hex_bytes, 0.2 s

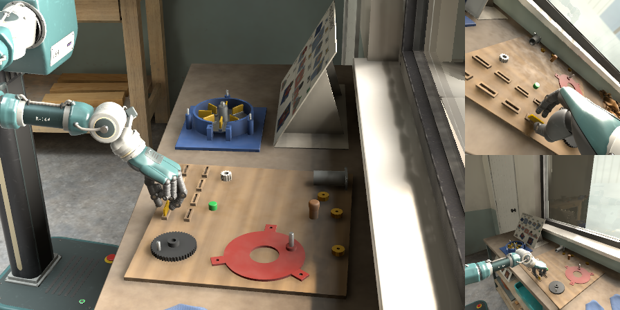R -169 862 1390, 0 100 0, 99 0 -15, 15, tips 15 32 125, 24 62 126, 6 63 125, -10 40 67, -21 39 59. Base. Camera 906, -1 47 88, 100 3 0

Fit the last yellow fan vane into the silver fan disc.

7FC808849800800800F958008407FA7F97BA7FA8007CF800800800800800800800800800800
